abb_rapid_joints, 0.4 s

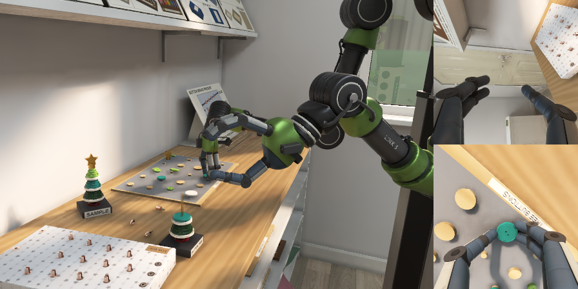R joints 2 6 97 -35 -82 -120, 528 -302 825, 0 0 -100, -44 90 0, 27, tips 0 -22 144, 12 23 146, -12 23 146. L joints 15 -16 144 0 -85 0, 507 337 1092, 96 26 -13, -13 -3 -99, 53, tips 0 35 145, 12 -35 146, -12 -35 146. Torso joints 641. Base. Camera 512 907 1265, -1 -96 -26, -100 0 4
T_ROB_R: MoveAbsJ [2.5,5.5,96.7,-34.7,-82.1,-120.1], vmax, fine, tool0;
T_ROB_R: g_MoveTo 27.3;
T_ROB_R: Set_thumb [0.0,-21.7,144.4];
T_ROB_R: Set_index [11.5,22.7,146.4];
T_ROB_R: Set_middle [-11.5,22.6,146.2];
T_ROB_L: MoveAbsJ [15.3,-15.7,143.6,0.1,-85.3,-0.2], vmax, fine, tool0;
T_ROB_L: g_MoveTo 53.0;
T_ROB_L: Set_thumb [0.0,35.4,145.3];
T_ROB_L: Set_index [11.5,-34.7,146.4];
T_ROB_L: Set_middle [-11.5,-34.7,146.4];
Set_torso [640.8];
Set_base [0.0,0.0,0.0];

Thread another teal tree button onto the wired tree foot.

T_ROB_R: MoveAbsJ [2.2,5.9,98.2,-34.7,-83.8,-120.9], vmax, fine, tool0;
T_ROB_R: g_MoveTo 12.3;
T_ROB_R: Set_thumb [0.0,-7.2,138.8];
T_ROB_R: Set_index [11.5,9.8,142.8];
T_ROB_R: Set_middle [-11.5,9.6,142.3];
T_ROB_L: g_MoveTo 53.3;
T_ROB_L: Set_thumb [0.0,35.8,145.3];
T_ROB_L: Set_index [11.5,-34.3,146.2];
T_ROB_L: Set_middle [-11.5,-34.3,146.2];
Set_base [0.1,-0.1,0.0];
